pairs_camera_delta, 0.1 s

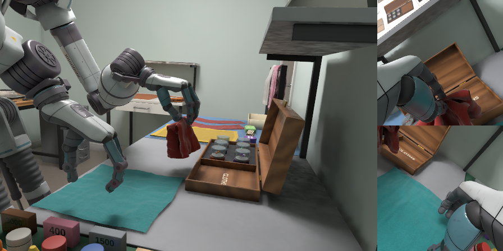R -204 110 561, -6 97 22, 98 10 -17, 75, tips 21 11 153, 30 105 155, 6 106 155. L -8 -17 787, 37 92 9, -90 33 28, 0, tips 22 -48 152, 30 -69 154, 5 -67 154. Camera 1096, 6 -97 -22

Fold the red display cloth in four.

R: position x=+0 y=+0 z=+0 thumb thumb_x=+0 thumb_y=+1 thumb_z=+0 index index_x=+0 index_y=+0 index_z=+0 middle middle_x=+0 middle_y=+0 middle_z=+0 | L: position x=-18 y=-5 z=+24 rotation rx=+1.7 ry=-1.2 rz=+6.0 thumb thumb_x=+1 thumb_y=-9 thumb_z=-3 index index_x=+0 index_y=+7 index_z=-2 middle middle_x=+0 middle_y=+3 middle_z=-2
